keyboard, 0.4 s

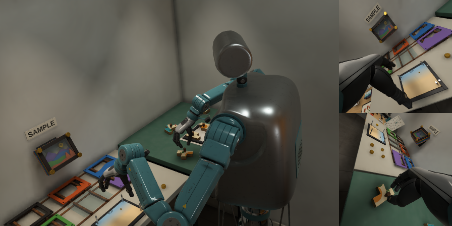R -17 859 1390, 0 100 0, -97 0 -25, 22, tips 15 28 125, 23 65 125, 6 65 125. L -277 779 973, 0 100 0, 90 0 -44, 96, tips 15 12 123, 21 -106 124, 4 -106 125. Base. Camera 1787, -5 44 90, 99 11 0

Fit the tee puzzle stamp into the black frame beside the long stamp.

R> f21 x3 thumb 1 3 0 index 0 -3 0 middle 1 -2 0
